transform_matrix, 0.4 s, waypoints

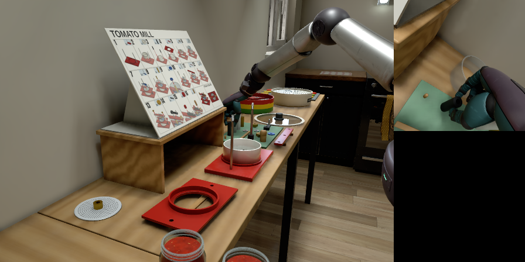R 676 -362 61, 0 0 -100, 100 -2 0, 9, tips 15 30 125, 15 64 126, 6 43 74, -10 40 66, -21 39 60. Base. Camera 229 794 395, 44 -85 -29, -89 -46 0
matrix: 0.020 1.000 -0.003 0.676 1.000 -0.020 -0.002 -0.362 -0.002 -0.002 -1.000 0.061; gripper: 0.009; thumb: 0.015 0.030 0.125; index: 0.015 0.064 0.126; middle: 0.006 0.043 0.074; ring: -0.010 0.040 0.066; little: -0.021 0.039 0.060
base: 0.000 0.000 0.000

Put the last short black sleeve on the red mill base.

gripper: 0.000; thumb: 0.016 0.038 0.123; index: 0.017 0.055 0.124; middle: 0.006 0.043 0.072; ring: -0.010 0.040 0.064; little: -0.021 0.039 0.058
